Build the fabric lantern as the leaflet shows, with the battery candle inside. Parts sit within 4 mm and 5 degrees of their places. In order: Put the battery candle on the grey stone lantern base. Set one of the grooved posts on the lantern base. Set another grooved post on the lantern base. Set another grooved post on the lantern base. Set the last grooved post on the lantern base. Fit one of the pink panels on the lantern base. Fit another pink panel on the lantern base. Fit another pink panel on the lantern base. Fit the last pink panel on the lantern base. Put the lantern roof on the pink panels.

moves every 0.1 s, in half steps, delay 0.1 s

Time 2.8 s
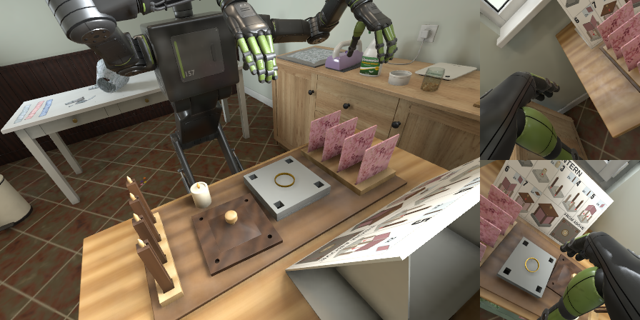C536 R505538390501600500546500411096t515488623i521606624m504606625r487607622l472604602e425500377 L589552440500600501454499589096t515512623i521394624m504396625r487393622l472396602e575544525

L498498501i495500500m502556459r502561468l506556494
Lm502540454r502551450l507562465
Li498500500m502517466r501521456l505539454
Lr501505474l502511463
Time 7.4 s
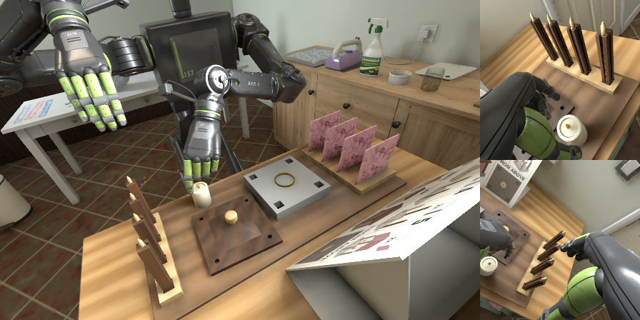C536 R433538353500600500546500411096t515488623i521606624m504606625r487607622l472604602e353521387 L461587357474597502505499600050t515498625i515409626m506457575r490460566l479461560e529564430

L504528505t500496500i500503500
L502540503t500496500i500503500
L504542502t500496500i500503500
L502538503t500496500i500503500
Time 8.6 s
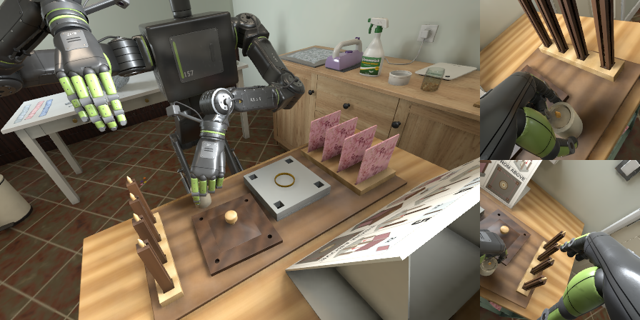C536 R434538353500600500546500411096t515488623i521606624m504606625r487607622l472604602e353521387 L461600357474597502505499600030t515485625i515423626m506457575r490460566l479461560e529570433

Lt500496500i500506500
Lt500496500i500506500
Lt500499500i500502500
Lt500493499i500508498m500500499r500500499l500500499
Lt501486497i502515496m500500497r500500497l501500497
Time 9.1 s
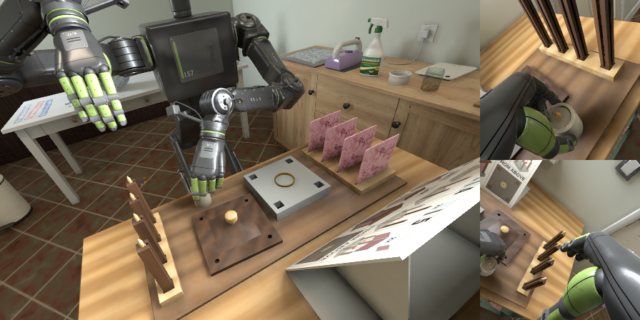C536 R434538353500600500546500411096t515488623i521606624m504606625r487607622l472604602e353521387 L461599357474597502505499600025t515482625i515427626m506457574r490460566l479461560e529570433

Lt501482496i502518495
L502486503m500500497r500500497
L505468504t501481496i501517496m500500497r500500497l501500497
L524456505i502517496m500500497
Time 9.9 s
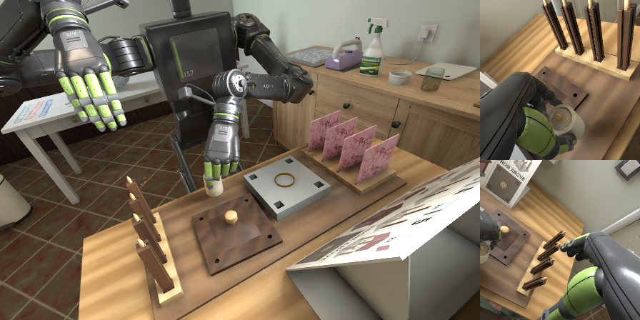C536 R433538353501600500546500411096t515488623i521606624m504606625r487607622l472604602e353521387 L474589358474597502505500600023t515481624i516428625m506457567r491460559l479461554e536567434

L617476514
L615480515m500500497r499499498l500499499
L612480515
L601488513
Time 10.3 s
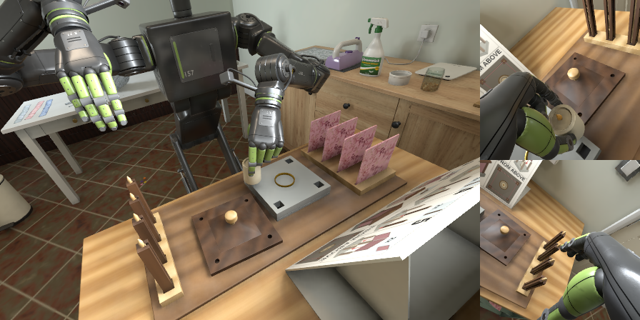C536 R434538353500600500546500411096t515488623i521606624m504606625r487607622l472604602e353521387 L501584362474597501505500600023t515481624i516428625m506457564r490459557l479460552e554563446

L587498511m500498499r500498499l500499499
L562510508
L534520504
L512518503
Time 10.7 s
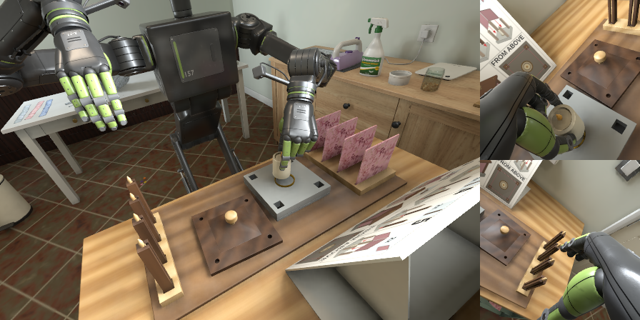C536 R434538353500600500546500411096t515488623i521606624m504606625r487607622l472604602e353521387 L515586363474597502505500600024t515481624i516428625m506455563r490458556l478459551e559563452

L504510502
hold
hold
L501498504
L499502506499500498500
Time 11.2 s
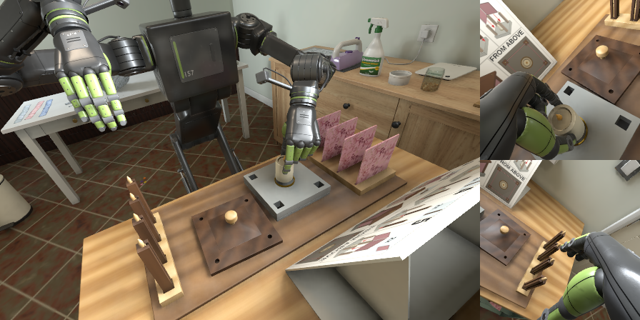C536 R433538353500600500546500411096t515488623i521606624m504606625r487607622l472604602e353521387 L516588363474597502505500600024t515481624i516428625m506455563r490458556l478459551e559564453

L499506506496500495500
L500508503
L500508503
L501506502
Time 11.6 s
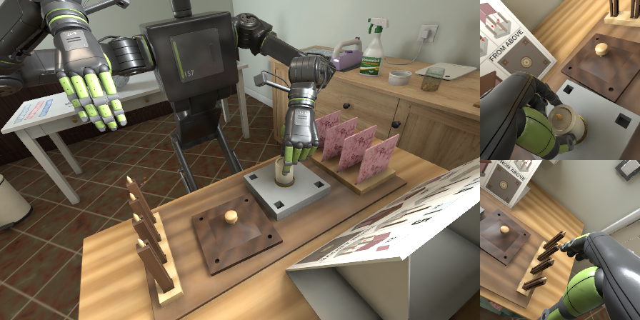C536 R434538353500600500546500411096t515488623i521606624m504606625r487607622l472604602e353521387 L515590363476597500505501600024t515481624i516428625m506455563r490458556l478459551e559565454

Lt503482497r500499499l500499499
hold
hold
L501498504t500491498i500509498
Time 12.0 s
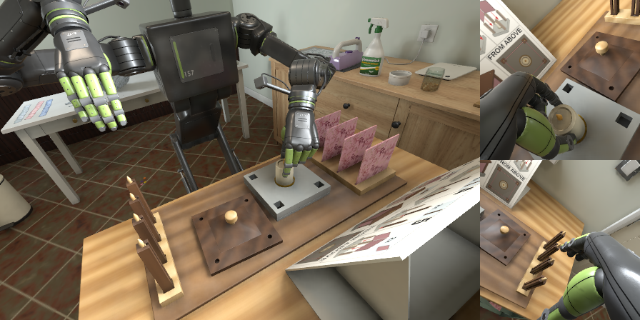C536 R434538353500600500546500411096t515488623i521606624m504606625r487607622l472604602e353521387 L516591363476597500505501600025t516481624i516428625m506455563r490457555l478458551e559566454

L501500504t499500500i500501500r500501501l500501501
Lt499502500i500498500
Lt499504500i501496500
Lt499507500i500492500m500501503r500501502l501500501
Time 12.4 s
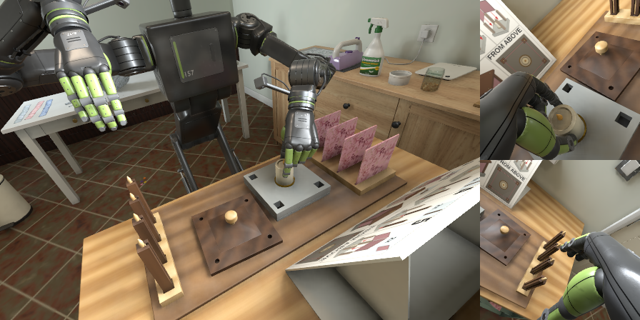C536 R434538353500600500546500411096t515488623i521606624m504606625r487607622l472604602e353521387 L516591363476597500505501600027t516483625i515427625m506455563r490458556l478459551e559566454

Li500492500m500501506l501501504
L501498502t500503500i500495500r500501506l501501503
Lm500500506r500501504l501501505
Rm500499500 Lt500499500m500500505
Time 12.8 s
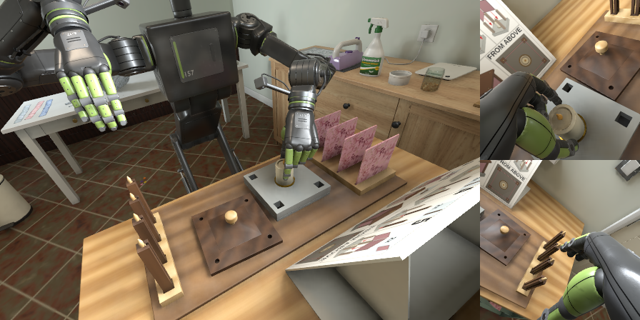C536 R434538353500600500546500411096t515488623i521606624m504606625r487607622l472604602e353521387 L516591363476597500505501600037t515489625i515419625m506456568r490459559l478460554e559566454

Ri498500500m500485500r500492501l500499501 Lm500501505r500500502l500501504
Ri496500500m500453485r500462496l502480507 Ll500500502
Ri495500500m501444465r502437471l505448498 Lr500500502l500500502
Rm502457453r502445450l507437471 Lr500500502
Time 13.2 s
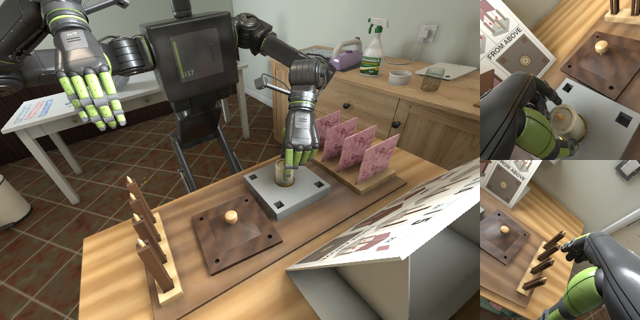C536 R434538353500600500546500411093t515488623i519606624m504587624r487594623l472600605e353521387 L516591363476597500505501600035t515488625i515419625m506457574r490459563l479461558e559566454

Ri498500500m502481463r502472451l505457452
Rr501495472l502486460 Lr500500502
Rl500500481
Rr500501497
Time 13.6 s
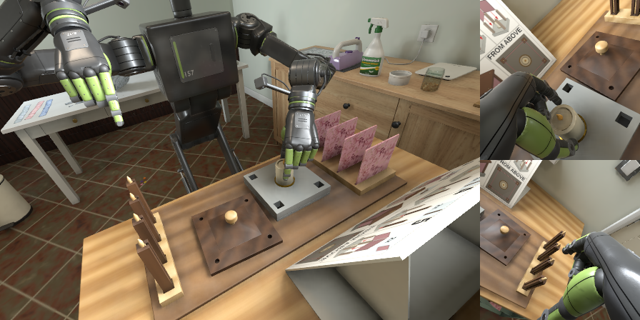C536 R434538353500600500546500411071t515488623i516605624m506544576r490540570l478538565e353521387 L516591363476597500505501600035t515488625i515419625m506457574r490460565l479461559e559566454

R509500508508508494500t500511501i499489501r500500498l501500498 L500488503
R523506517522520483500e506496495 L500468503
R540510525539534472500t500514501i500487501e517492489 L501452502
R553508533554548466500t500512500i500487500 L502446503
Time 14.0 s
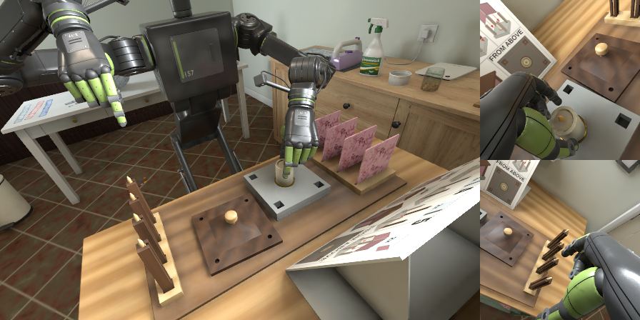C536 R436539355507599508540504408058t515496624i515596625m506543575r490540567l479539560e354520386 L515588363476597500505501600035t515488625i515419625m506457574r490460566l479461559e559565453

R562506535566558464500t500513500i500487500 L512446509
R568500536573564467500t500513500i500488500 L531448517e522466509
R570492532577568469500t500511500i500491500m500500499r500500499l500500499 L559452531e533472530
R572486528579570472500t500503500i500496500r500500499l500501500 L584456547e539480548
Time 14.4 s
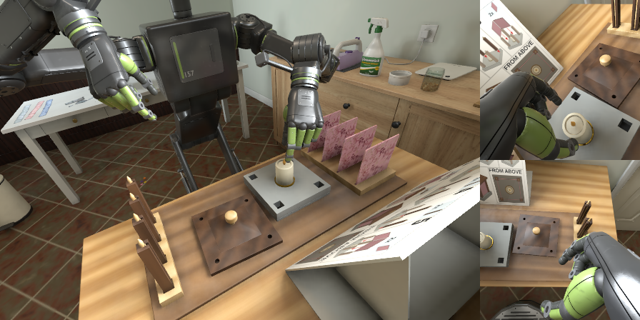C536 R450540363541581542507543410036t515511624i515581625m506543575r490540566l479539560e360520382 L518577365476597500505501600035t515488625i515419625m506457574r490460566l479461559e562559453

R573480522580568476500i500497500l500500501 L600462554e542482558
R572474515580568479500t501515497i502484497m500500498r500500498l500500499 L607466557
R570468506581568481500t500501500i500501500m500500501r500500501l500499500 L609468557
R570462499582568482500r500500501 L609468557
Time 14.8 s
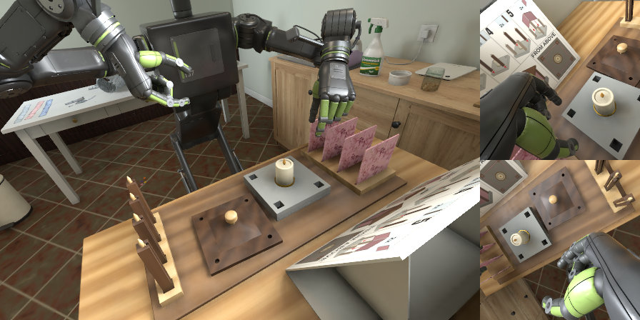C536 R469534368581536546482590461019t516521624i516569624m506543573r490540565l478539559e368521377 L542568377476597500505501600035t515488625i515419625m506457574r490460566l479461559e572554469

R569458488584566481500l500500501e527500486 L603470555
R567456479587564481500e526500488 L592474551
R565454470587562481500 L574478541
R562454460587560481500l501500500 L554482531
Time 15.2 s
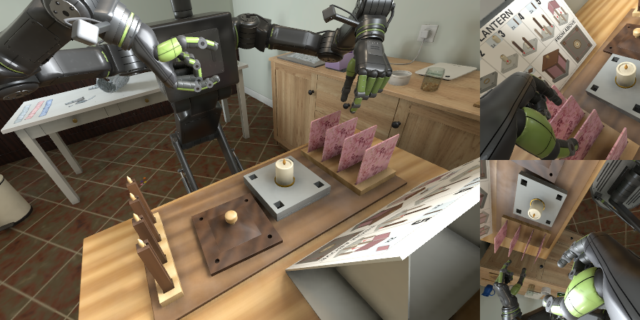C536 R483524364598506518490597522029t515516624i515577625m506543575r490540566l478539560e372521375 L561563387476597500505502600035t515488625i515419625m506457574r490460566l479461559e576551478

R555454450587558479500 L532490518
R549454439587558476500
R542456430589558475500 L500498503
R533460422588558473500
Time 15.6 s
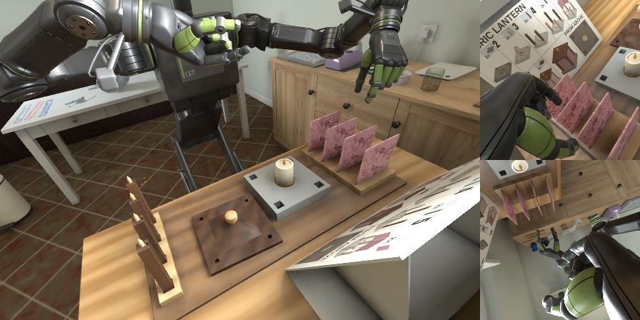C536 R496514351596493473525562574029t515516624i515578625m506543575r490540566l479539560e378522372 L569561391476597500505501600035t515488625i515419625m506457574r490460566l479461559e577549481

R525464415585556470500 L498498501
R518472408586556467500
R507480401584558465500
R495488398583558464500
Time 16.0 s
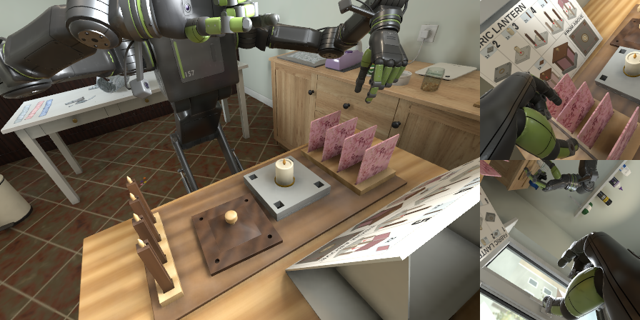C536 R502508331576505435565498576029t515516624i515578625m506543575r490540566l479539560e383519371 L569561391476597500505501600035t515488625i515419625m506457574r490460566l479461559e577549481

R484498397581560461500
R472508398578562457500
R459518400575564457500e537438515
R450530405573566457500
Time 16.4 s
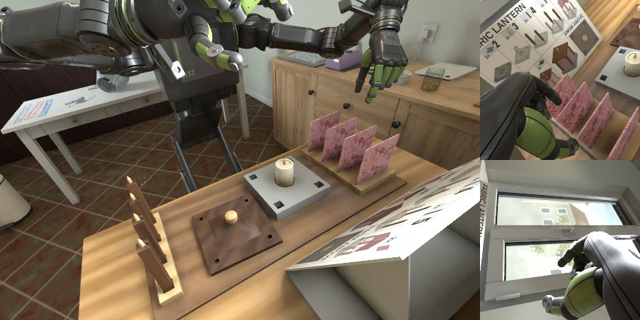C536 R499508308549534420578443524029t515516624i515578625m506543575r490540566l479539560e388506373 L569561391476597500505501600035t515488625i515419625m506457574r490460566l479461559e577549481

R439542414570570456500
R431550424566572454500e536494498
R425558442564574456500
R421568457563578457500
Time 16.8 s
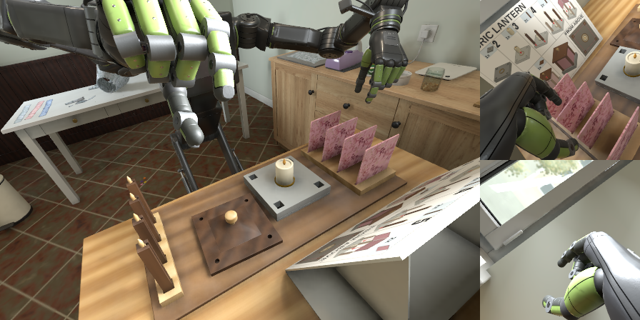C536 R485520287525566429542427446029t515516624i515578625m506543575r490540566l479539560e397500374 L569561391476597500505501600035t515488625i515419625m506457574r490460566l479461559e577549481

R419570477558582458500
R419574497555584460500
R421572515550586464500e535514493
R427568533547588466500e539512495
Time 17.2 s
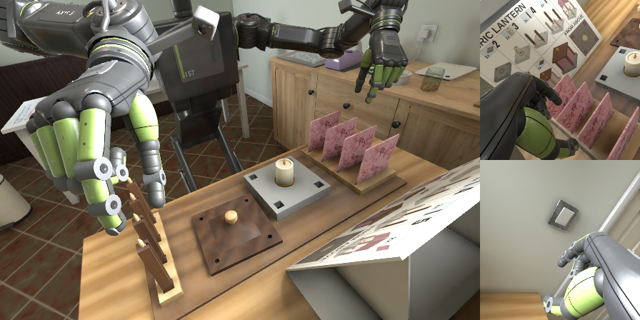C536 R469535284515585449485451414029t515516624i515578625m506543575r490540566l479539560e401503373 L569561391476597500505501600035t515488625i515419625m506457574r490460566l479461559e577549481

R437558546544584471500e538514496
R450548553539574478500e533514497
R461544555529562485500
R471552550523552490500
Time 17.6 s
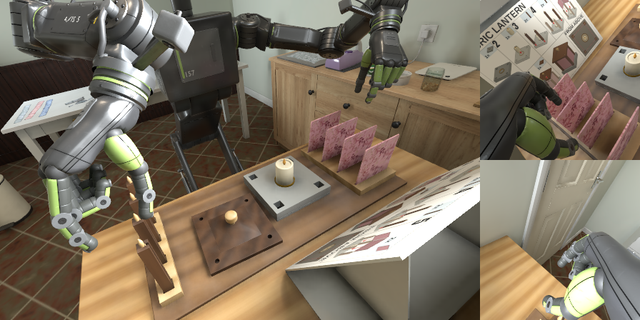C536 R455550294511596473424490436029t515516624i515578625m506543575r490540566l479539560e409506372 L569561391476597500505501600035t515488625i515419625m506457574r490460566l479461559e577549481

R481554537518538494500
R489552521510520497500
R494536512504508499500
R496516505
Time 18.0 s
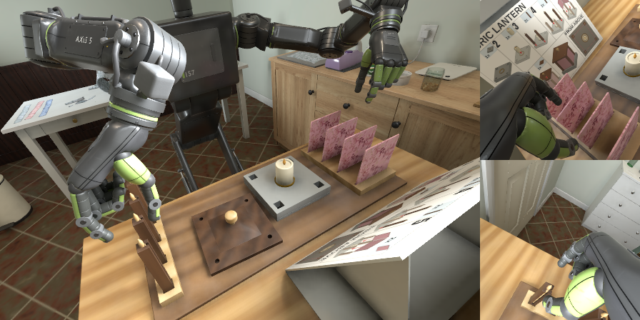C536 R452560301509598480411499454029t515516624i515578625m506543575r490540566l479539560e410510371 L569561391476597500505501600035t515488625i515419625m506457574r490460566l479461559e577549481

L497496502
hold
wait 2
R496498501
R494498499 L496498501
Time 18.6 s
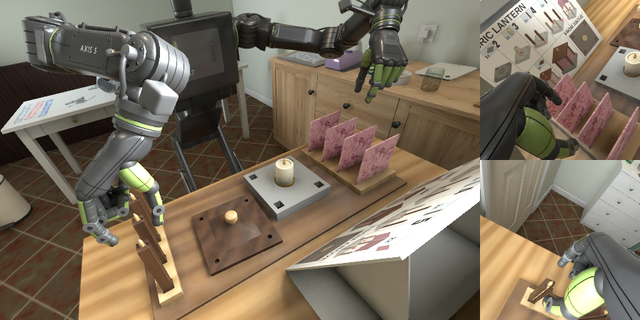C536 R452563302509598481411500455029t515516624i515578625m506543575r490540566l479539560e410511370 L569561391476597500505501600035t515488625i515419625m506457574r490460566l479461559e577549481

L494498499
R496498501
hold
hold
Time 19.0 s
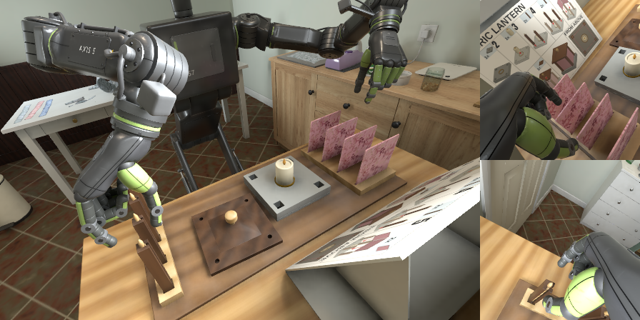C536 R451563301509598481411500455029t515516624i515578625m506543575r490540566l479539560e410511370 L569561391476597500505501600035t515488625i515419625m506457574r490460566l479461559e577549481

R497512502t500505500i500495500
R497526502500502500500
R497536500t500505500i500495500
R497536500t500505500i500495500
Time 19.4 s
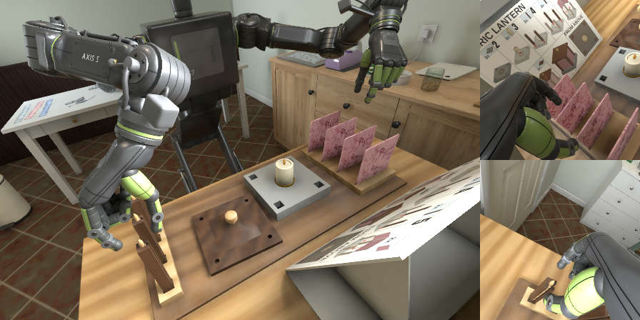C536 R451567301509598481410499456023t515520624i515574625m506543575r490540566l479539560e410513370 L569561391476597500505501600035t515488625i515419625m506457574r490460566l479461559e577549481

R497534502500500497500t500504500i500495500e503510498
R497526502t500504500i500495500e502508499
R498512501t500504500i500495500
Rt500504500i500495500
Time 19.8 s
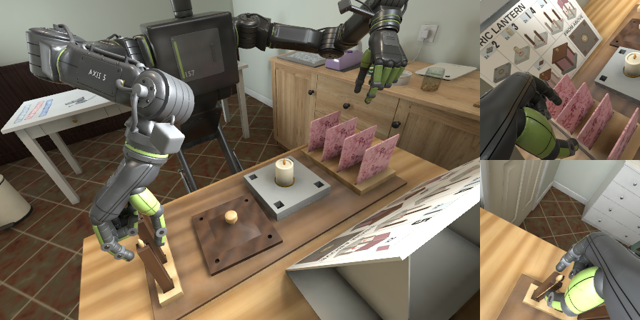C536 R451574301510598481410500456015t515525625i515568625m506543575r490540566l479539560e410516369 L569561391476597500505501600035t515488625i515419625m506457574r490460566l479461559e577549481

Rt500505500i500495500
Rt500505500i500495500
Rt499505500i500495500
Rt499505500i500495500
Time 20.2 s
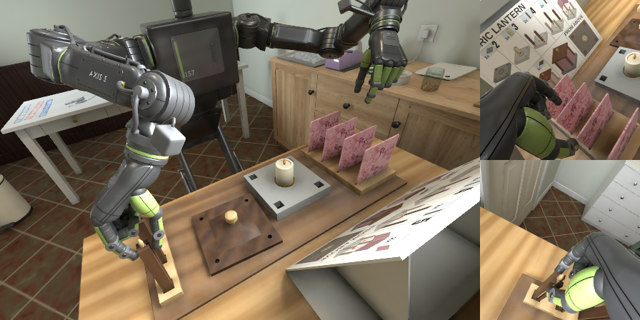C536 R451574301510598481410500456007t515530625i515562626m506543575r490540566l479539560e410516369 L569561391476597500505501600035t515488625i515419625m506457574r490460566l479461559e577549481

Rt500505500
Rt501512496i502488496m500500498r500500499l500500499
R497500502t503523491i504476490m500500497r500500497l500500497
Rt504532485i506467483m500500497l501500497
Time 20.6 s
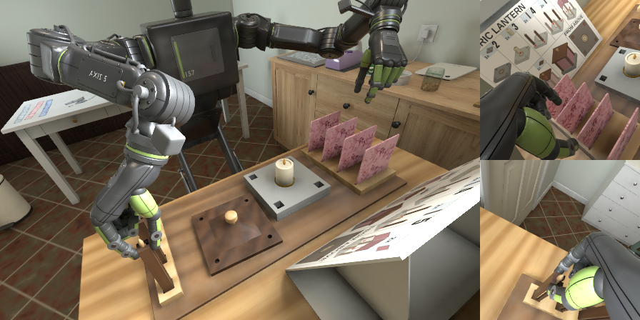C536 R451574301510598481410500456004t515532625i515560626m506543574r490540566l479539559e410516369 L569561391476597500505501600035t515488625i515419625m506457574r490460566l479461559e577549481

R497494502t504532485i506469484m500500497r500500497
R500476503t504533485i506468483m500500497r500500497l501501497
R501458504500498500500t504532485m500500497
R509450508498494501500i506467483m500500497r500500497
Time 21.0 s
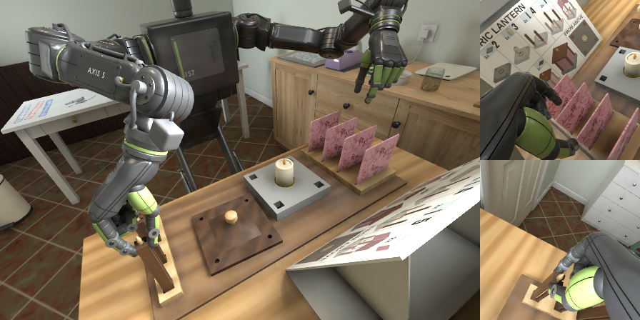C536 R451571301510598481410500456003t515534624i517560626m506543570r490540562l479539556e410515369 L569561391476597500505501600035t515488625i515419625m506457574r490460566l479461559e577549481

R521452517499490498500m500500497r500500497l500500498
R548464533500480497500
R574474547499468496500t505532485m500500497r500501497l500500498e510480507
R592486558500452493500e508480507
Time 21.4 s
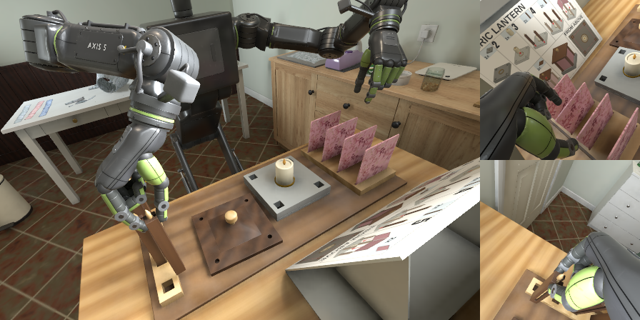C536 R459562306513598482416501445003t515534624i516560625m506544567r490540559l479540553e410511370 L568561391476597500505501600035t515488625i515419625m506457574r490460566l479461559e577549481

R600490562501440492500e504486505
R604494564503432490500m500501498r500501499l500501499e501496502
R606494562503428488500e502502499
R603496562504426489500e506510498
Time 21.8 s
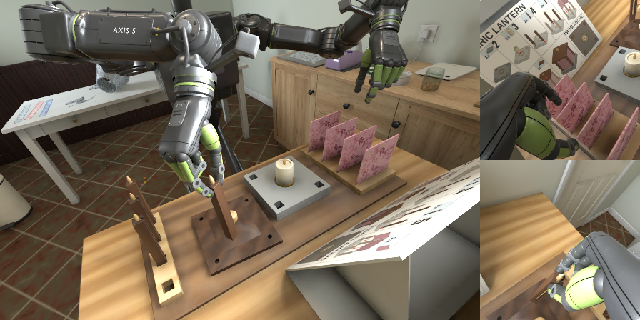C536 R483561320525596491449505414003t515534624i516560625m507544564r490541557l479540552e411507372 L569561391476597500505501600035t515488625i515419625m506457574r490460566l479461559e577549481

R605496561504424489500m500501499r499501499l500501499e515516496
R608496561507424490500e528520496
R608496561508428491500e543520500
R608496561507436492500
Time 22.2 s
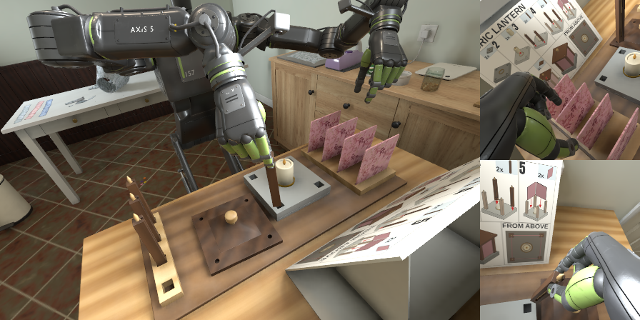C536 R506560334531594512503511401004t515534624i516560625m507545563r490542556l478542551e414510371 L569561391476597500505501600035t515488625i515419625m506457574r490460566l479461559e577549481

R606498560508444494500
R595504555506456495500
R578514546505468496500
R549522531503484498500
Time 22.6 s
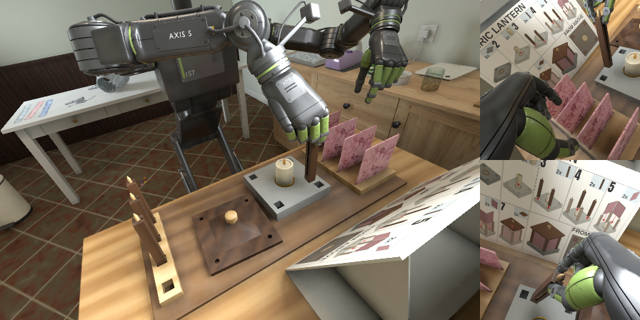C536 R528561347526593527541515410004t515534624i516560625m507546563r490542556l478542551e428515373 L569561391476597500505501600035t515488625i515419625m506457574r490460566l479461559e577549481

R522526516
R505518506499500498500
R498506501
R496500501
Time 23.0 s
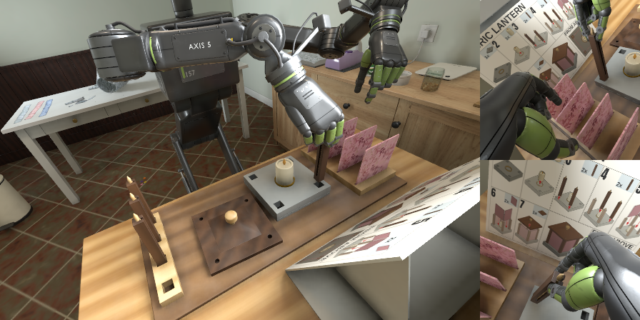C536 R534565350525592529545515412004t515534624i516560625m507546563r490542556l478542551e435520374 L569561391476597500505501600035t515488625i515419625m506457574r490460566l479461559e577549481

hold
hold
hold
R496498498499498498500
R494502495e497502500
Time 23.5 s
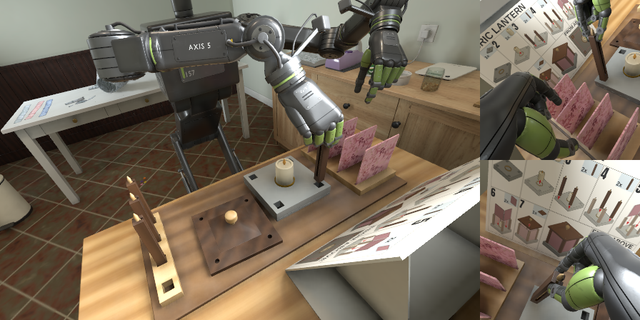C536 R534566350525592529545515412004t515534624i516560625m507546563r490542556l478542551e434520374 L569561391476597500505501600035t515488625i515419625m506457574r490460566l479461559e577549481

R492504493499496496500e498502497
R495504496
R496504498
R495504496
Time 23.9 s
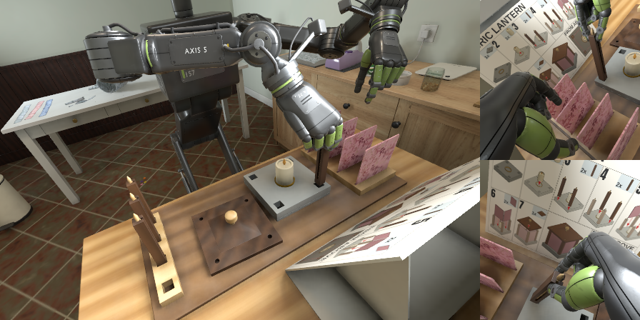C536 R533567348527592529547514413004t515534624i516560625m507546563r490542556l478542551e433520374 L569561391476597500505501600035t515488625i515419625m506457574r490460566l479461559e577549481

R494502492
R495502494
R497504500
R498504507496500501500
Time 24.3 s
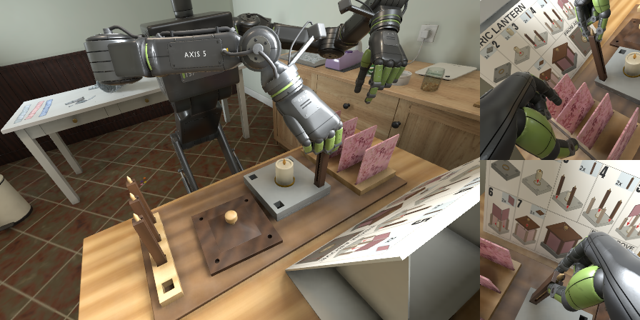C536 R533568347526592529547514413004t515534624i516560625m507546563r490542556l478542551e433521374 L569561391476597500505501600035t515488625i515419625m506457574r490460566l479461559e577549481

R499502511494500502500
R500498510496500501500
hold
hold
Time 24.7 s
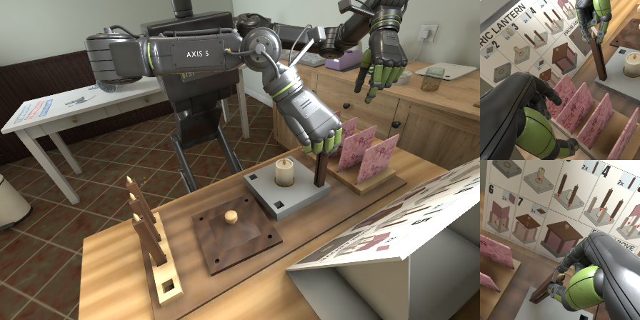C536 R533569348526593526547512413004t515534624i516560625m507546563r490542556l478542551e433520374 L569561391476597500505501600035t515488625i515419625m506457574r490460566l479461559e577549481

hold
R501500514490500503500
R506504528479500506500
R508506537476500508500
